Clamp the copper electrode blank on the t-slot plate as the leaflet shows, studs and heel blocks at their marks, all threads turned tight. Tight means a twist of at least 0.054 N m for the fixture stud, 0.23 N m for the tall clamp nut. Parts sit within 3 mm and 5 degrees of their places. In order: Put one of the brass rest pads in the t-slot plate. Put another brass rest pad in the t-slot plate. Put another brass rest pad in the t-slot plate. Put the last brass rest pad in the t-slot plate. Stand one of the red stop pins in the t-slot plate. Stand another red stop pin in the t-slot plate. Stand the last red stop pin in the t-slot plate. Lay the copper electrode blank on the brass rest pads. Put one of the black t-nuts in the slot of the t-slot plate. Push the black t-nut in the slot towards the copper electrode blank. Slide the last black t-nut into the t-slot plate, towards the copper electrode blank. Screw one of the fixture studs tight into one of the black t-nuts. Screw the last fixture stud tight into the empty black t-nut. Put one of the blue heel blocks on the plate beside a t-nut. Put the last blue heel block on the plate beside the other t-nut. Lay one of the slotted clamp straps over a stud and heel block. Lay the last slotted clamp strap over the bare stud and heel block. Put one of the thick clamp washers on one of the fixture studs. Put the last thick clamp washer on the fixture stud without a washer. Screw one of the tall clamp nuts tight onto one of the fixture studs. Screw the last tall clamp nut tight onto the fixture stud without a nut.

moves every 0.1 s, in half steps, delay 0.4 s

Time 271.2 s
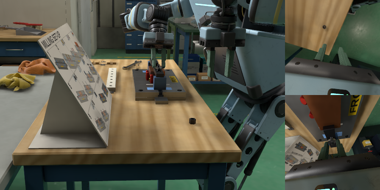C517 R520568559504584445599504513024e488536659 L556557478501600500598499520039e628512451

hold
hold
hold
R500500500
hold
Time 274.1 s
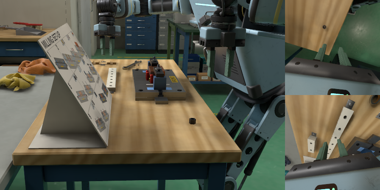C517 R462570623502597477580512559031e502521702 L556557478500600500598499520039e628512451

R422526591514482503500
R428528581512484503500
R437528571510486502500
R454526552510488502500
R468524535508490502500
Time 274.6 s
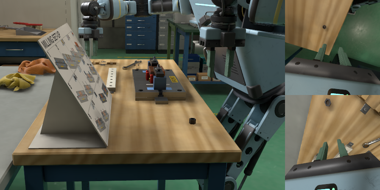C517 R443576646501599488568508572031e501522701 L556557477501600500598499520039e628512451

R483524515506494502500
R492520504
R498512500
hold
hold
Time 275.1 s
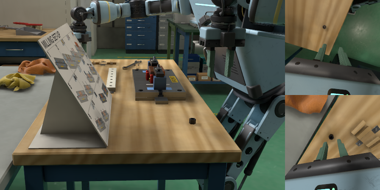C517 R426583665501600498558501581031e497523694 L556557478501600500598499520039e628512451

hold
R498512498
R496522496
R496528496500498502500
R498526500
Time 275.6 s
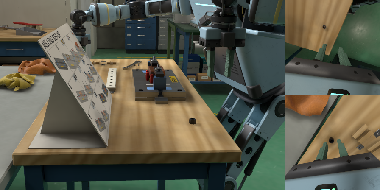C517 R425587666501600500557500582031e497524693 L556557478501600500598499520039e628512451

R500516502500500500500
R500504500500502500469
hold
R500500500500500500500
hold
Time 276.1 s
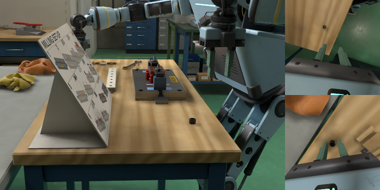C517 R424593665500600500556500583031e496527692 L556557477501600500598499520039e628512451

R502498500
R502490500500498500500
R504482498500496500500
R517474487500486500500
R533470475500476500500e511480527
R554466460498466500500
